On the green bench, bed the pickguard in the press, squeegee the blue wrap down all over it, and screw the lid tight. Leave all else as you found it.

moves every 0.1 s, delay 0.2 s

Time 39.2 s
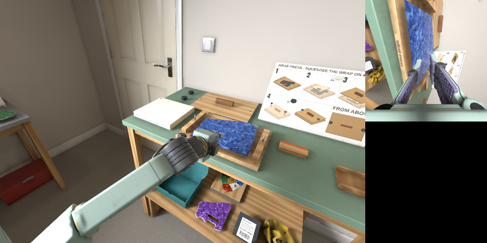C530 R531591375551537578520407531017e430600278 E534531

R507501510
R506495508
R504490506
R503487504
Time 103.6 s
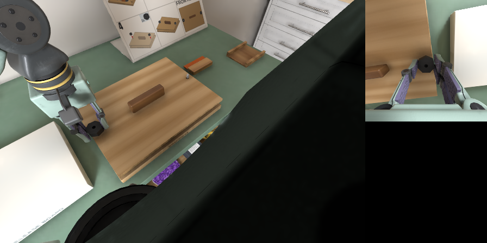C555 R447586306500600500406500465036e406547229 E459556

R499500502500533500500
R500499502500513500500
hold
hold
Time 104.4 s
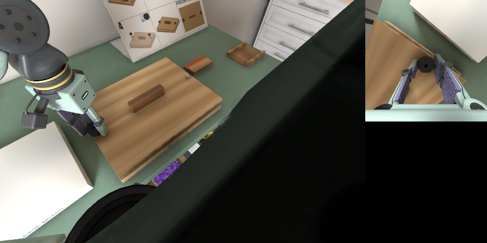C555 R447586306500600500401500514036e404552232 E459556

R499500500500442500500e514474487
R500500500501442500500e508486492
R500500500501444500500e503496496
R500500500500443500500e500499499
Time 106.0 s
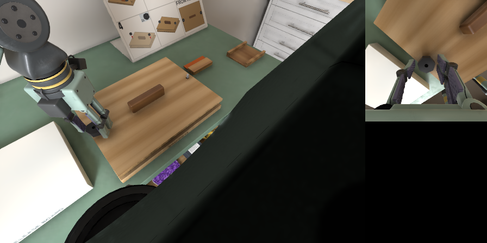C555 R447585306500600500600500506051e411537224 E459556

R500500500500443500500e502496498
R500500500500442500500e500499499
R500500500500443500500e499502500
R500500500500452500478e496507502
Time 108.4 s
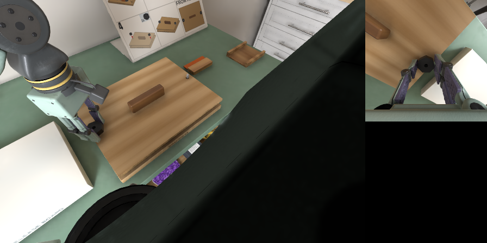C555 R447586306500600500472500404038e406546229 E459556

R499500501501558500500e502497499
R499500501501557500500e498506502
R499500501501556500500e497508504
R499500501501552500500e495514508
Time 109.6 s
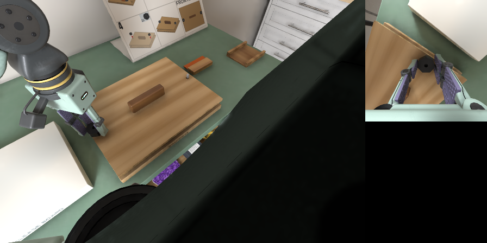C555 R447586306500600499403500524038e405551231 E459556

R500500499500443500500
R499500500500443500500e511480490
R500500500501444500500e503495496
R500500500501444500500e500501499
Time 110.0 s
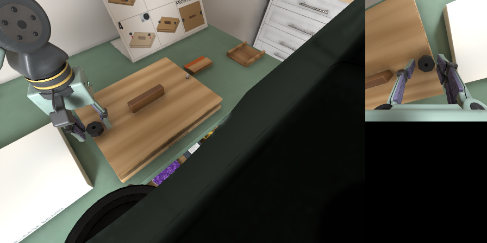C555 R447585306500600500412500453051e410538225 E459556

R500500500500443500500e498503501
R500500500500443500500e500501500
R500500500500443500500e501498499
R500500500500443500500e500500500
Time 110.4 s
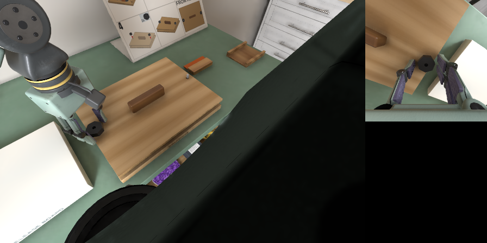C555 R447586306500600500476500403051e411537224 E459556

R500500500500443500500e497504500
R500500500500443500500e498503501
R500500500500444500500e501498499
R500500500500444500500e502496498
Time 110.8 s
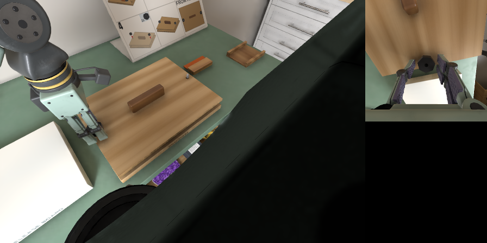C555 R447585306500600500556500417051e411537224 E459556

R500500500500443500500e501499499
R500500500500443500500e498504501
R500500500500443500500e498504501
R500500500500443500500e501498500
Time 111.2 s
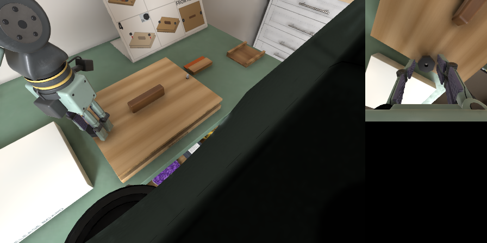C555 R447585306500600500600500496051e411537224 E459556

R500500500500444500500e502496499
R500500500500444500500e501499500
R500500500500443500500e499503502
R500500500500443500500e499503503
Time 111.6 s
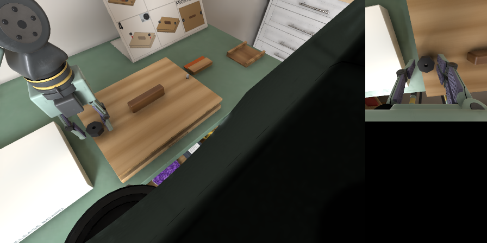C555 R447586306500600500578500563051e411537224 E459556

R500500500500451500478e501498500
R500500500500489500500
R500500500500532500500e487524511
R500500500500553500500
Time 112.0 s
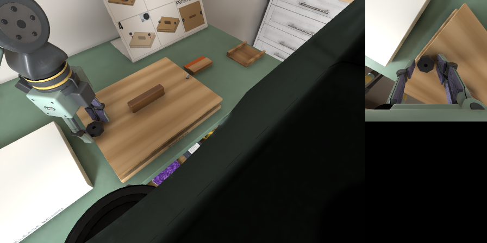C555 R447586306500600500509500600050e411537224 E459556

R500500501500556500500e491518510
R500500501500557500500e498503503
R500500500500556500500e501498500
R500500500500557500500e499502501
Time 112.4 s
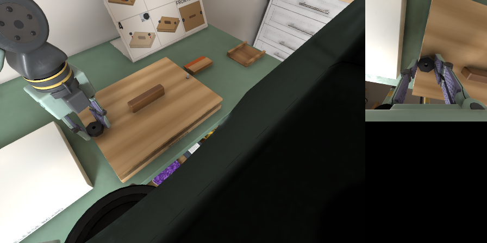C555 R447585306500600500565500576038e407546228 E459556

R500500500500557500500e499502501
R500500500500557500500e500500500
R499500500500558500500e500500499
R499500500500557500500e502496498
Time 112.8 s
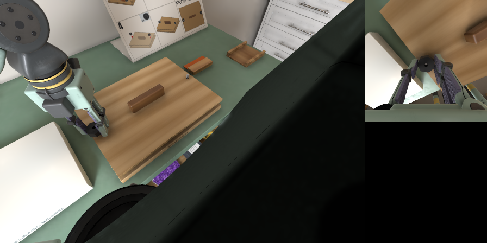C555 R447585306500600500600500504038e406546229 E459556

R499500500500556500500e501498499
R499500500500557500500e500500500
R499500500500557500500e500500500
R499500501500558500500e500499499
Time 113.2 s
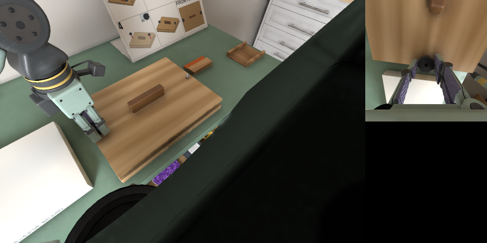C555 R447585306500600500570500429038e406546228 E459556

R499500501500558500500e499502501
R499500501500558500500e499503501
R499500501500557500500e500500500
R499500501500556500500e500499499
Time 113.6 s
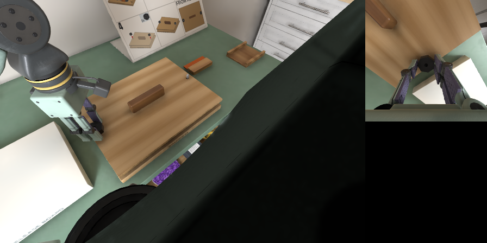C555 R447586306500600500494500400038e406546229 E459556

R499500501500556500500e499502501
R499500501500557500500e500500499
R499500501500557500500e500499499
R499500501500557500500e495511506
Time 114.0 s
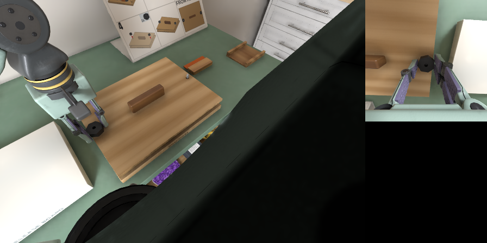C555 R447585306500600500422500438038e406547229 E459556

R499500501500552500500
R499500501500534500500
hold
R499500501500502500500
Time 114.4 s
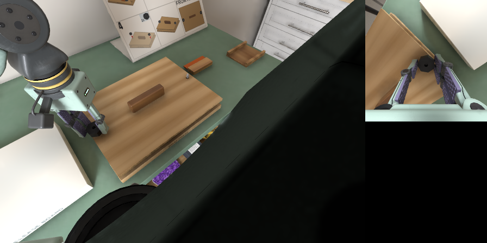C555 R447585306500600500401500515038e404551232 E459556

hold
R499500501500496500513
R499500501501478500500e505487491
R499500501501459500500
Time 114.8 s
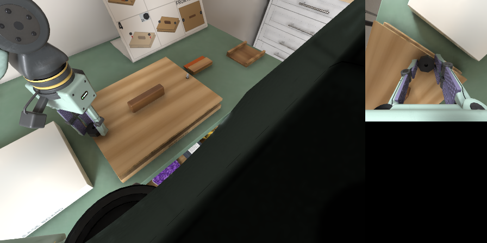C555 R447585306500600500403500525038e404553233 E459556

R500499500500449500500e514467482
R500499500500448499500
R500500500500448500500
R500500500500448500500e509483492
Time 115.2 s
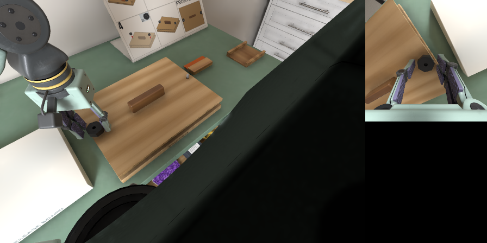C555 R447585306500600500405500468051e409541226 E459556

R500500499500448500500e501498498
R500500500501449500500e497505500
R500500500501448500500e502498498
R500500500500448500500e502497498
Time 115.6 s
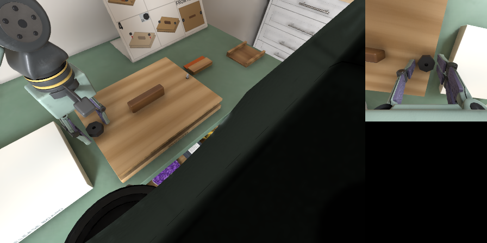C555 R447585306500600500446500416051e411537225 E459556

R500500500500448500500e500500500
R500500500500448500500e500499500
R500500500500448500500e501498499
R500500500500448500500e499501500
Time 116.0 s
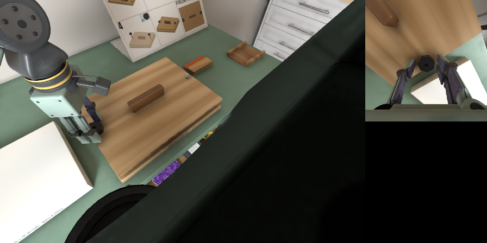C555 R447585306500600500518500402051e411537224 E459556

R500500500500448500500e498503501
R500500500500449500500e500500500
R500500500500448500500e501499500
R500500500500448500500e499502501
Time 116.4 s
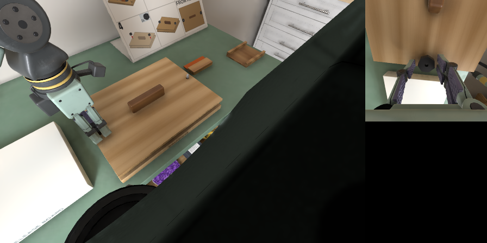C555 R447586306500600500581500442051e411537224 E459556

R500500500500449500500e498503501
R500500500500455500479e500500500
R500500500500490500500
R500500500500529500500
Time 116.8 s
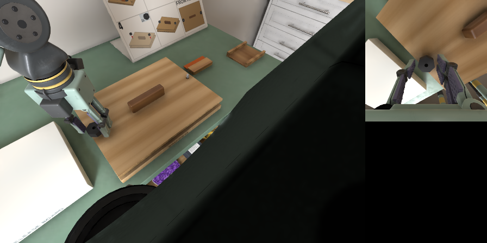C555 R447586306500600500599500514051e411537224 E459556

R500500500500548500500
R500500500500552500500e491519510
R499500500500552500500e498505503
R499500500500552500500e500500500
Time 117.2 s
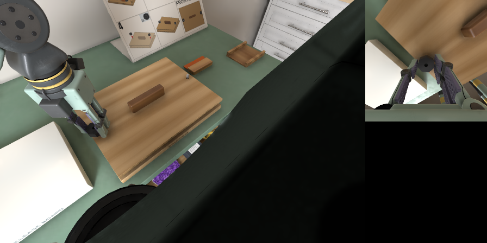C555 R447585306500600500600500493038e407544228 E459556

R499500500500551500492e500500500
R499500500500551500500e499501500
R499500500500552500500e499502501
R499500500500552500500e500501500
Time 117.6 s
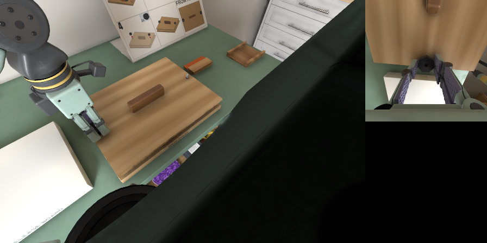C555 R447585306500600500567500426037e406546229 E459556

R499500500500553500500e502497498
R499500500500553500500e502496498
R498500501500552500500e500498499
R497500501500553501500e499501500
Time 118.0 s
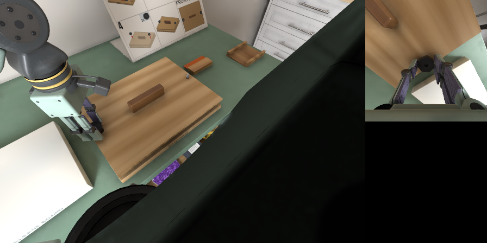C555 R447585306500600500497500400037e406546229 E459556

R497500502501553501500e499502501
R497500502501555500500e499503501
R499500501500556500500e498503500
R499500500500556501500e499502502
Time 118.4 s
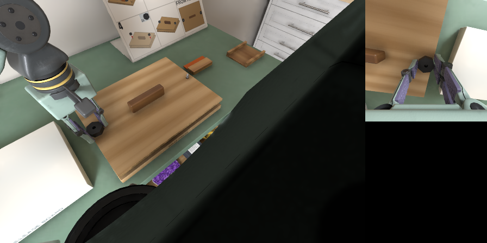C555 R447585306500600500431500427038e406546228 E459556

R498500501501555501491e497508504
R499500503501550500500
R499500503501534500500e493517509
hold
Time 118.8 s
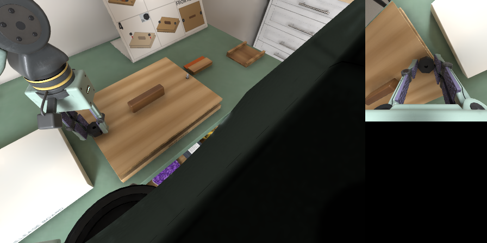C555 R447586306500600499400500495037e406547229 E459556

hold
R499500500500502501500
hold
hold
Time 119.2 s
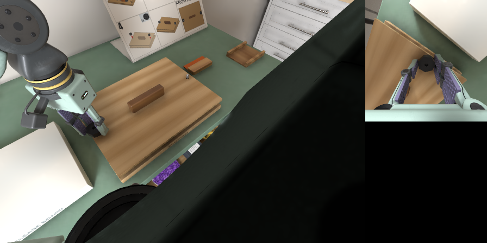C555 R447586306501600500403501523037e404552231 E459556

R499500500500501500520
hold
hold
hold
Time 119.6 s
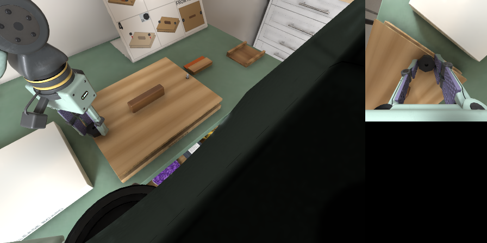C555 R447586306501600500403501524038e404552231 E459556

hold
hold
R500497500
R500491500
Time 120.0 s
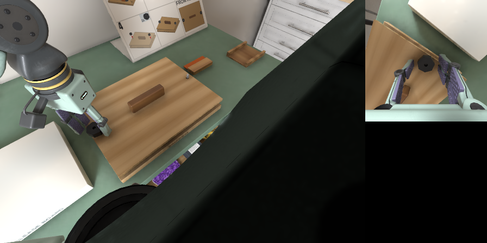C555 R447586306501600500403500525057e404552231 E459556

R497485501500498500500
R492481502500493500500
R483481505500485500500
R474486507500475500500e507484490
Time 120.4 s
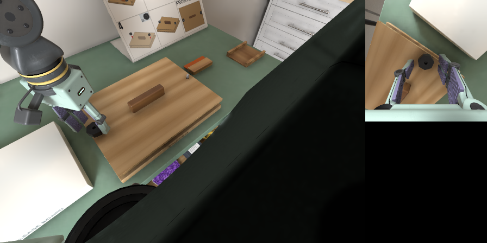C555 R447582306500600500403500524057e405550232 E459556

R465494510500467500500e508484488
R460499511500462501500e508485489
R457502512500459501500e507486493
R456502512500459501500e507486496
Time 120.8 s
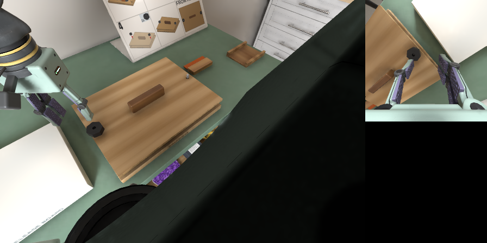C555 R436576309501600500400501490057e407544228 E459556

R455502512500459501500e506486499
R456502511501459501500e505488502
R456502512501458501500e504489506
R456503512500458501500e503489510
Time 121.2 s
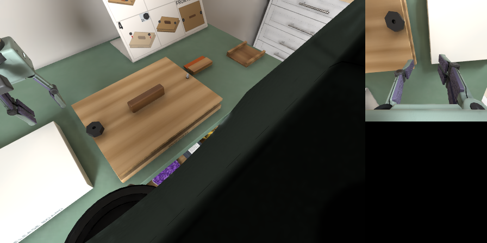C555 R418577314500600499424500435057e410538227 E459556

R456502512500459501500e497500514
R456502512501459501500e493507517
R457503512501459501500
R456503513500458501500
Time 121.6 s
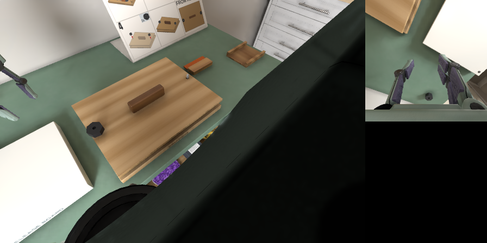C555 R398578319500600499476500403057e410535231 E459556

R456503513500458501500
R456503513500459501500
R456502512500459501500
R456502513500458501500
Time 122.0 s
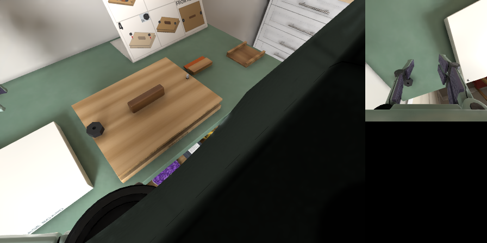C555 R380579324501600500536499407057e409536240 E459556

R457503513501459501500
R457504513500460502500
R462506511500465502500
R472507509500473501500
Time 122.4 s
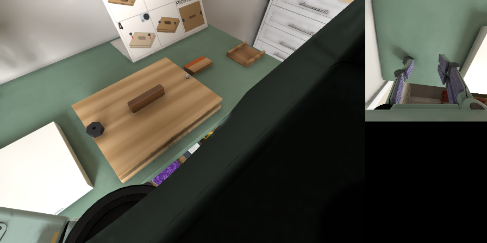C555 R361580329501600500583499444057e408537254 E459556

R482508506500482501500
R491508504500491501500
R497505502500497501500
R499502501
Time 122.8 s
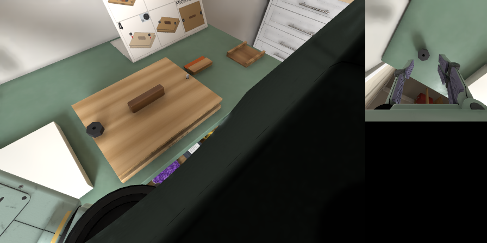C555 R348583332501600500599499484057e409542269 E459556

hold
R500501501
hold
hold
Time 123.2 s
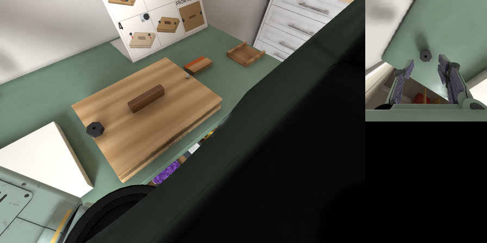C555 R347584332500600500599500485057e409542269 E459556

hold
R500504500
R500509500
R499516499
R499520499
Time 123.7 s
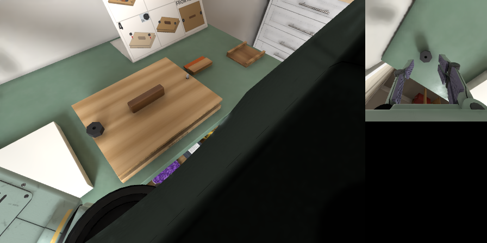C555 R347585333500600500599500485057e409543269 E459556

R500521500
R500519500501500500500
R500517500
R500514500
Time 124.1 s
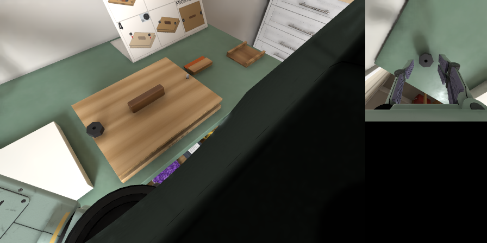C555 R347594332500600500599500485057e406546265 E459556

R500510500
R500506500
hold
hold
